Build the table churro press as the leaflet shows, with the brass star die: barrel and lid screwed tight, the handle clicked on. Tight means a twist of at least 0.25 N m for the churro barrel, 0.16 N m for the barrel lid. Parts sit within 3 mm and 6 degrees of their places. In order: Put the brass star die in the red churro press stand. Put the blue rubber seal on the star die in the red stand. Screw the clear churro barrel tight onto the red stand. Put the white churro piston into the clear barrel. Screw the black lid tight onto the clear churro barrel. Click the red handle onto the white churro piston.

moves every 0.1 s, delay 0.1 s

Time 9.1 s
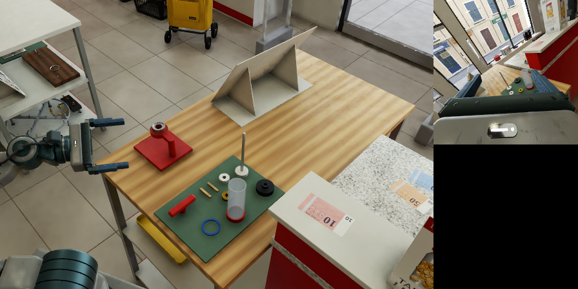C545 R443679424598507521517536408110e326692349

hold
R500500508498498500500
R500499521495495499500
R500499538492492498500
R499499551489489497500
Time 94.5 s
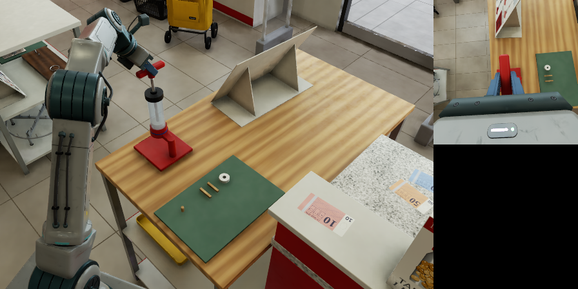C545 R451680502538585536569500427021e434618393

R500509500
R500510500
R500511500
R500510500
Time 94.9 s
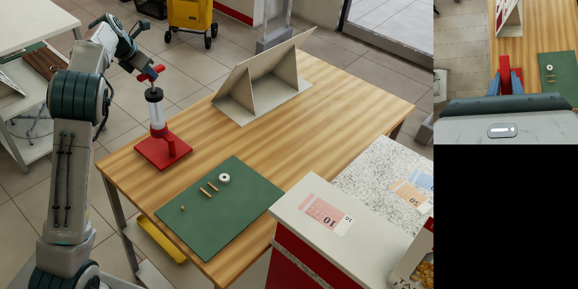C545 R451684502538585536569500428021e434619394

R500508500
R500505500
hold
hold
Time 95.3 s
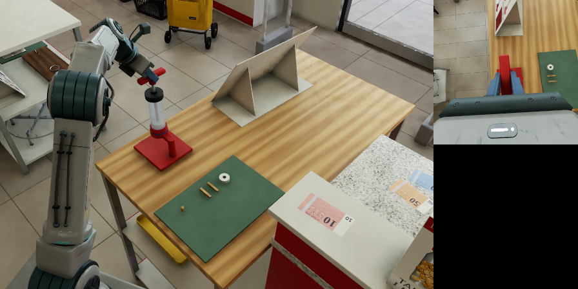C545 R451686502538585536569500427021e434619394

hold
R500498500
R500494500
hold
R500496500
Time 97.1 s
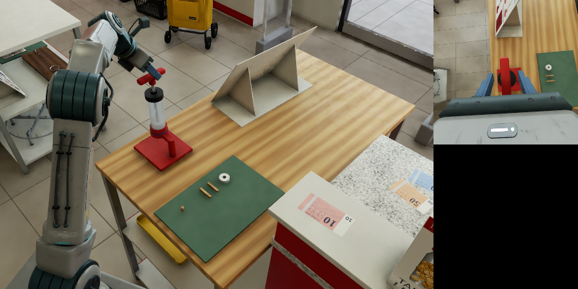C545 R451680501538585536569500427053e434619393

R495453472
R495460471
R496473476
R498482483
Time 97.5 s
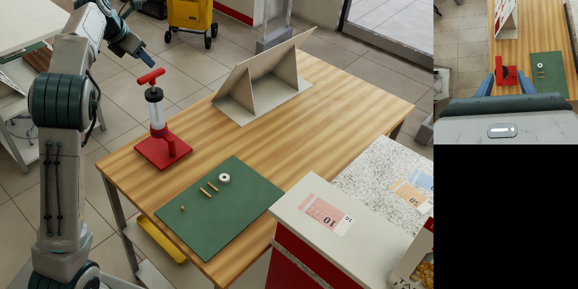C545 R449662491538585537569500428053e432612383

R499492491
hold
hold
hold
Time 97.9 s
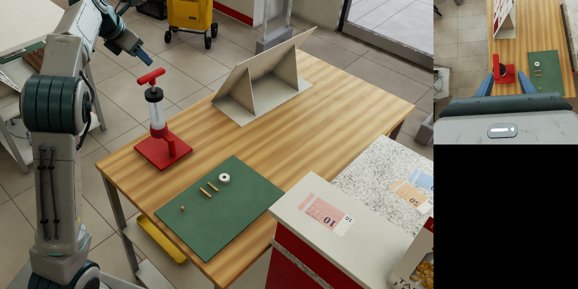C545 R448659487538585536569500428053e431610378

hold
hold
hold
hold
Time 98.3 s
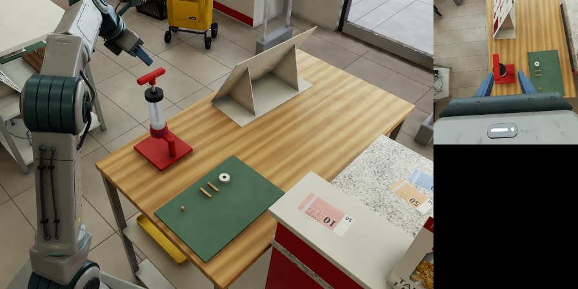C545 R448659487538585536569500427053e431610378

hold
hold
hold
hold
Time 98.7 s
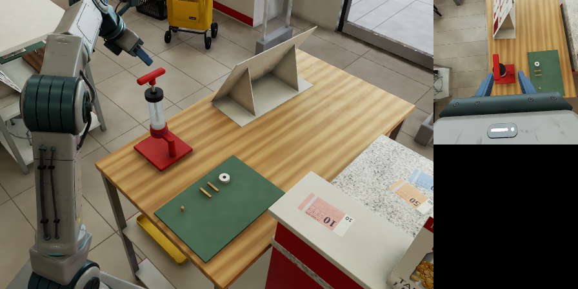C545 R448659487538585536569500427053e431610378

done
